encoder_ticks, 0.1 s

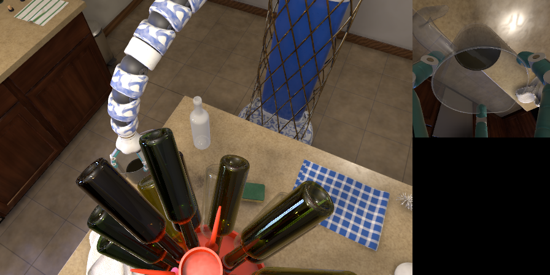R joints 4 32 3 -8 0 -18 -31, 955 -323 131, 17 -2 -99, 93 35 15, 111, tips 0 -63 147, 53 30 147, -56 33 147. Torso joints 798. Camera 1244 186 1102, -44 -27 -86, -47 88 -4
2094,2414,2087,1957,2044,1842,1694,111,0,-63,147,53,30,147,-56,33,147,798

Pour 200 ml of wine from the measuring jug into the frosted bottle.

2050,2411,2118,1960,2041,1841,1678,96,0,-31,144,11,5,137,-13,8,140,801
